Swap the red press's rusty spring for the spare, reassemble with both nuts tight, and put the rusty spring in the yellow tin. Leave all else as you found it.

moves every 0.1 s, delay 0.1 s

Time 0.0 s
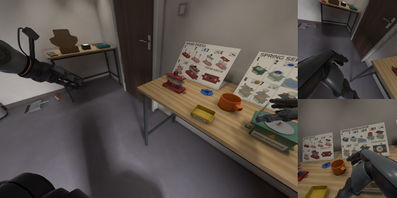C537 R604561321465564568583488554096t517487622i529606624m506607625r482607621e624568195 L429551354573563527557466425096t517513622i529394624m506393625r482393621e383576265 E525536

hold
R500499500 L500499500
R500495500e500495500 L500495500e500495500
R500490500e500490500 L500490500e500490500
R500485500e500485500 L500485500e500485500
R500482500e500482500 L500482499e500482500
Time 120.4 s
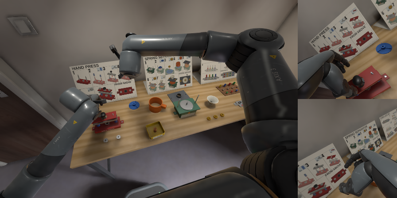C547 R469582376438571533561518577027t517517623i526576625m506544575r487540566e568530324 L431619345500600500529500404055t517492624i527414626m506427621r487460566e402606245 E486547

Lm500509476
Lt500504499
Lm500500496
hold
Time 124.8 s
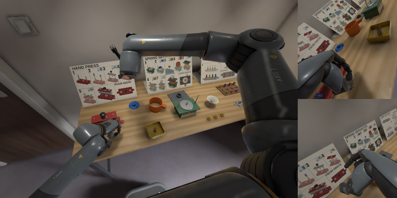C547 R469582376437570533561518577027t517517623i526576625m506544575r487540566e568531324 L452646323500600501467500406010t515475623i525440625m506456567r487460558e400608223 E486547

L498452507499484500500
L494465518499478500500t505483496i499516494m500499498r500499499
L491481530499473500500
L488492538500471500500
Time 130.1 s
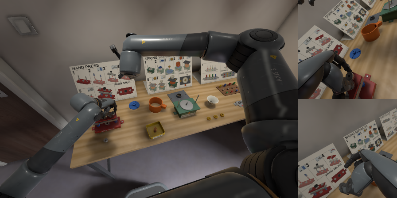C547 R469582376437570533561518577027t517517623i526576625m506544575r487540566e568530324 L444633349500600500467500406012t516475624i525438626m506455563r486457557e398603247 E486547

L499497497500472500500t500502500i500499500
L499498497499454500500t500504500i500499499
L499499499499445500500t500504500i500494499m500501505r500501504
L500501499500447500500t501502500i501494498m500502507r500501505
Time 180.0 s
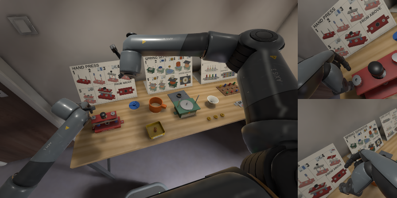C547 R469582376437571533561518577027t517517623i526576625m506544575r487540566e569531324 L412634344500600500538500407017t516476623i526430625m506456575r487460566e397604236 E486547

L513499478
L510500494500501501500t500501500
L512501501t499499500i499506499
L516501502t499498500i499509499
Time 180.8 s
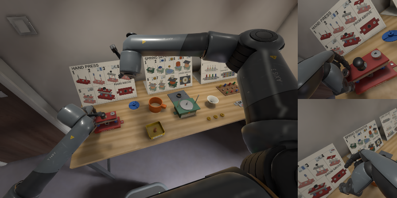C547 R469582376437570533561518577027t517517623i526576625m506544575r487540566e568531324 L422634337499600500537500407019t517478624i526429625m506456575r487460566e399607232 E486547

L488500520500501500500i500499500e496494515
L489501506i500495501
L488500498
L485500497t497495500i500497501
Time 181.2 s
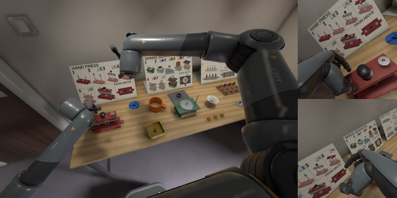C547 R469582376437570533561518577027t517517623i526576625m506544575r487540566e568531324 L419633344500600500536500407021t519482624i525432624m506456575r487460566e398605237 E486547

L484501499500501500500t496494499
L485501499t495491499
L495501487t497490498
L507500474t499492499
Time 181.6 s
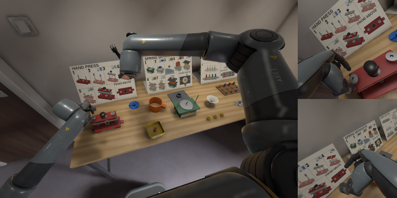C547 R469582376437570533561518577027t517517623i526576625m506544575r487540566e568531324 L413634343500600500535500406022t516481624i526429625m506456575r487460566e396604235 E486547

L512499479t501499500
L512499492500501500500t502502501
L513501500t502504501i500506499
L517501502i499510498
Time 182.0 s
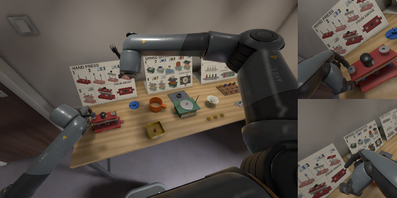C547 R469582376437570533561518577027t517517623i526576625m506544575r487540566e568531324 L416633337500600500535500406019t516475623i526422626m506456575r487460566e396605229 E486547

L518500500i499511498
L515499500i499513498
L504499512500501500500i499512498
L493500525500501500500
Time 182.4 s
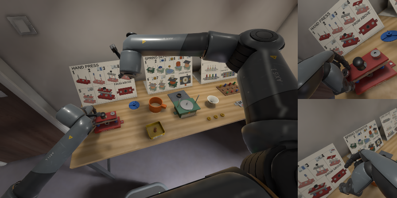C547 R469582376437570533561518577027t517517623i526576625m506544575r487540566e568531324 L422633337500600500535500406019t517478624i526429625m506456575r487460566e398606231 E486547

L488501520500501500500i500498501
L489501507i501495502
L488500498
L485500497t497495499i500497500
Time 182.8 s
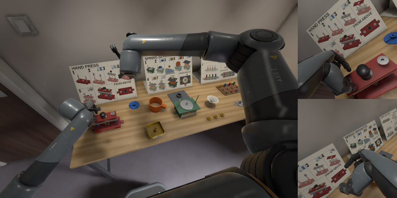C547 R469582376437570533561518577027t517517623i526576625m506544575r487540566e568531324 L419633344500600500533500406022t519482624i525432625m506456575r487460566e398605237 E486547

L483501499500501501500t495494499
L484501499t493492499
R497501501 L493501486t495489498e493496484
L506500474t498492498
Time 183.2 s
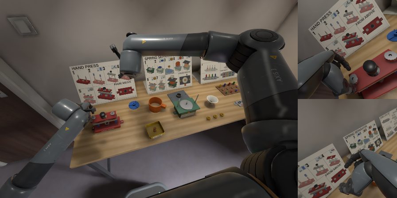C547 R469582376437570533561518577027t517517623i526576625m506544575r487540566e568531324 L414634344500600500533500406022t516482624i526429625m506456575r487460566e396604235 E486547

R502499499 L511499479t500497499
L512499492500501500500t502502500
L513500500t502504501i499506499
R501500501 L517501502i499510499
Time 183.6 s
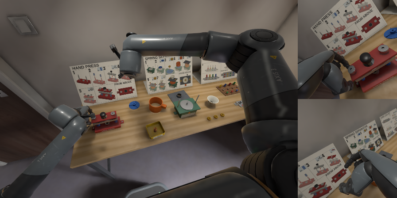C547 R469582376437570533561518577027t517517623i526576625m506544575r487540566e568531324 L416633336499600500533501406019t515474622i526422626m506456575r487460566e395604229 E486547

L517500500t501502501i499512499
L514499498i499513498
L505499504500501500500i499512498
R499499498 L494499512500500500500i499508498
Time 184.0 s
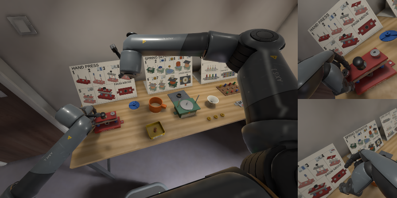C547 R469582376437571533561518577027t517517623i526576625m506544575r487540566e569531323 L422634337500600500532500405020t517478624i526426625m506456575r487460566e397606230 E486547

L488500510500496499500i500499501
R498501501 L488501503500491499500i500495501
L493501499500488500500i501494501
L498499499500489500500
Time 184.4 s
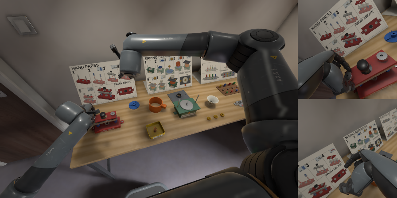C547 R469582376437571533561518577027t517517623i526576625m506544575r487540566e569531324 L419634340500600500538500408017t517478624i525433625m506456575r487460566e398606233 E486547

L500499499500493500500
hold
hold
L500500500
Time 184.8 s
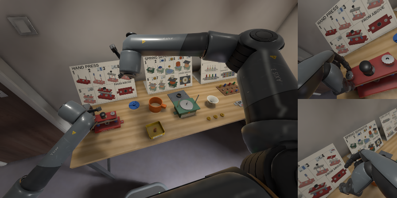C547 R468582376437570533561518577027t517517623i526576625m506544575r487540566e568531324 L418633340501600500548500412019t517478624i526429625m506456575r487460566e400607235 E486547

Lt500496500i500502500
Lt500494500i500505500
Lt500494500
L500500500500501500500t500495500i500505500
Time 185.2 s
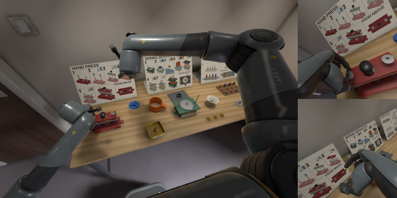C547 R469582376437570533561518577027t517517623i526576625m506544575r487540566e568531324 L418633340500600500548500412015t517475624i525431625m506456575r487460566e400607235 E486547

Lt500495500i500499500
L500500500500501500500t500495499i499505499
L500500500500502500500t502484494i499517494m500500497r500499498
L500500500500508500500t503474490i498528489r500500497
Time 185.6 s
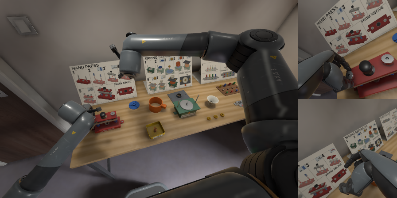C547 R469582376437570533561518577027t517517623i526576625m506544575r487540566e568531324 L418633340500600500547500412010t517471624i525433625m506456575r487460566e400607235 E486547

L500500500500518501500t503471488i497529487m500500497r500500497
L499500500500533501500m500500497r500500497
L499500500500547500500t504471488m500500497r500500497
L499500501500554500500m500500497r500500497
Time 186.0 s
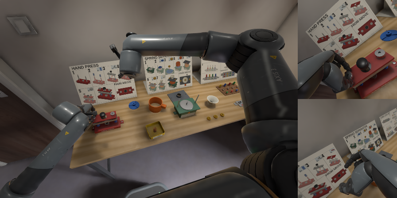C547 R468582376437570533561518577027t517517623i526576625m506544575r487540566e568531324 L418634340500600500528500404007t516469623i525436624m506456572r487460563e394603232 E486547

L499500502501555500500t505472489m500500497r500500497
L498500502501554500500
L496500504501551500500i498525489m500500497r500499498
L496499506501532499500
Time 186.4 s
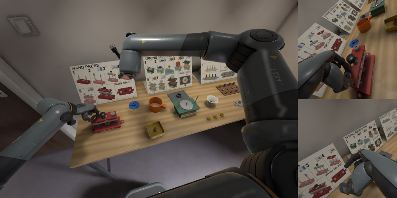C547 R468582376437570533561518577027t517517623i526576625m506544575r487540566e568531325 L419634340499600499443499418003t518468623i525440623m506456567r487460559e384589236 E486547

L496499506501511499500m500500497r500499498
hold
hold
R500502503 L499499503i498519490m500499499r500499499
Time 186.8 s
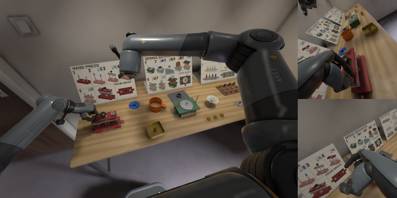C547 R468582376437570533561518577027t517517623i526576625m506544575r487540566e568531325 L419634340500600500422500438000t519465622i524444622m506456564r487458557e383587241 E486547

L501499500t500485494i499511495m500500502r500500502
R500502503 L500499501t499502500i501493502m500501507r500501505
L501498502500500500500t498516502i502478505m500501507r500501507
Lt498518502i502477505m500500506r500500507
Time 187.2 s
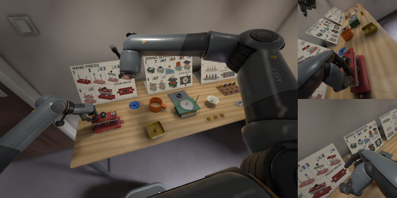C547 R469582376437570533561518577027t517517623i526576625m506544575r487540566e569531324 L419634338500600500422500438000t518463621i524449620m506456566r487459559e383586238 E486547

Li502480503m500500506r500501505
R499500500 Lt500506501i501493501m500500504r500501503
Lt500501500
Li500495501
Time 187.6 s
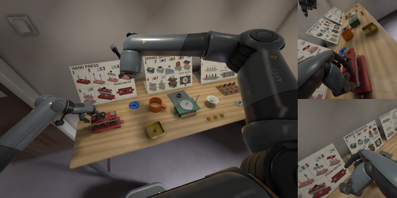C547 R469582376437570533561518577027t517517623i526576625m506544575r487540566e568531324 L419633339500600500422500437021t517480624i526429625m506457574r487460566e383586238 E486547

hold
L502498501t500502500i501493500
R501500500 L502493500t500504500i501491500
L502485500i501490500
